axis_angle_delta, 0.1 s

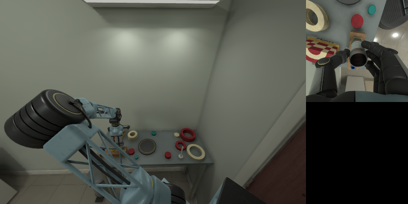R 625 -83 1024, -2 2 -100, -79 61 3, 42, tips 0 -31 176, 30 20 176, 0 34 178, -30 20 176. Camera 4 139 1722, 62 -62 -48, -71 -71 0

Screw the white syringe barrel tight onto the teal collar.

position: 0.0 0.0 -0.1; rotation: -0.01 -0.09 1.00 0.1; gripper: 4.3; thumb: 0.0 0.0 0.0; index: 0.0 0.1 0.0; middle: 0.0 0.0 0.0; ring: 0.0 0.1 0.0
